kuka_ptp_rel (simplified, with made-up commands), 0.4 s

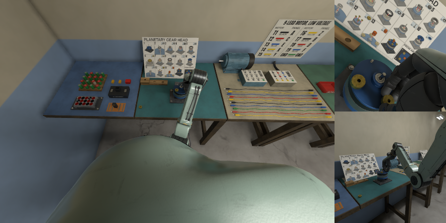R joints 39 23 107 10 -94 -13, 577 -331 1004, 0 0 -100, 93 -37 0, 12, tips 20 40 148, 30 70 149, 8 72 149, -13 49 79. Torso joints 688. Base. Camera 94 -22 1652, 48 -17 -86, -33 -94 0

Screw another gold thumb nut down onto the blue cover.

PTP_REL {A1 -2.84, A2 -0.96, A3 1.52, A4 -8.23, A5 0.62, A6 10.47}
GRIP(0.0)
SET_thumb({thumb_x 0.8, thumb_y 9.5, thumb_z -3.3})
SET_index({index_x -0.7, index_y -5.9, index_z -2.3})
SET_middle({middle_x 0.3, middle_y -6.1, middle_z -2.2})
SET_ring({ring_x 0.0, ring_y 0.1, ring_z -3.2})
